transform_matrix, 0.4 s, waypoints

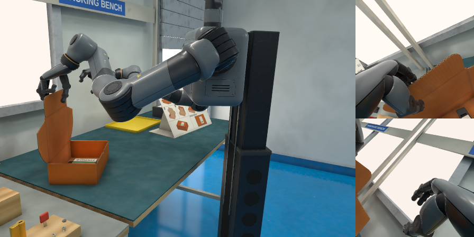R 543 -329 1125, 74 5 -67, 67 4 74, 52, tips 17 12 124, 27 81 124, 6 81 125, -13 40 67. L 603 -55 1109, 2 -1 -100, -100 3 -2, 33, tips 17 -22 123, 26 -72 125, 6 -71 124, -13 -40 67. Base. Camera 276 970 1299, -12 -96 -24, -99 11 4
right matrix: -0.060 0.672 0.738 0.543 0.998 0.039 0.046 -0.329 0.002 0.740 -0.673 1.125; gripper: 0.052; thumb: 0.017 0.012 0.124; index: 0.027 0.081 0.124; middle: 0.006 0.081 0.125; ring: -0.013 0.040 0.067
left matrix: -0.031 -0.999 0.024 0.603 -0.999 0.031 -0.007 -0.055 0.006 -0.024 -1.000 1.109; gripper: 0.033; thumb: 0.017 -0.022 0.123; index: 0.026 -0.072 0.125; middle: 0.006 -0.071 0.124; ring: -0.013 -0.040 0.067
base: 0.000 0.000 0.000

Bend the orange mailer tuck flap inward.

right matrix: -0.061 0.671 0.739 0.543 0.998 0.040 0.046 -0.328 0.002 0.740 -0.673 1.125; index: 0.027 0.080 0.125; middle: 0.006 0.080 0.125
left matrix: -0.032 -0.999 0.024 0.604 -0.999 0.032 -0.007 -0.055 0.007 -0.024 -1.000 1.110; gripper: 0.025; thumb: 0.017 -0.026 0.123; index: 0.026 -0.067 0.125; middle: 0.006 -0.067 0.124; ring: -0.013 -0.040 0.068
